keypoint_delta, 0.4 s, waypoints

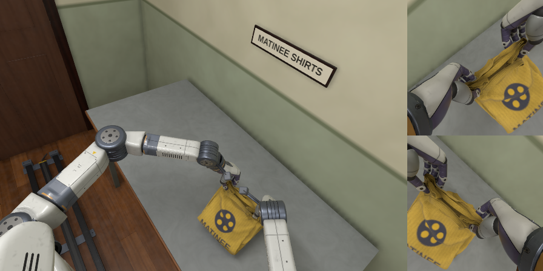R 266 837 435, -18 98 3, 60 8 79, 5, tips 17 38 124, 21 58 126, 4 58 125, -13 52 121, -28 54 109. L 167 836 546, 0 98 -19, -88 -9 -46, 6, tips 15 -40 122, 21 -60 124, 4 -62 124, -13 -58 122, -28 -60 109. Base. Camera 1026, 6 71 70, 100 -8 0

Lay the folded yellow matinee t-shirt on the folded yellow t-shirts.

R544556542492497494486499486t499506498i500496499m500499500r500500500l500500500 L544555541495498495484499489t501495498i500505498m500500500r500500500
